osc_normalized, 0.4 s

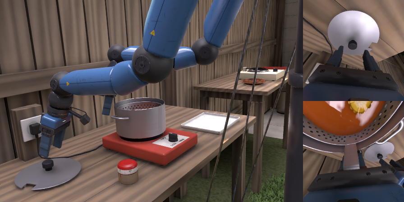R 569 -21 160, 23 16 -96, -59 81 0, 15. L 612 222 97, 33 9 -94, -26 97 0, 61. Base. Camera -75 762 423, 48 -85 -23, -88 -48 -6

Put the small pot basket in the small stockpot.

[0.001, -0.003, -0.047, 0.000, 0.000, 0.000, 1.00, 0.000, 0.000, 0.000, 0.000, 0.000, 0.000, -0.30, 0.000, 0.000, 0.000]
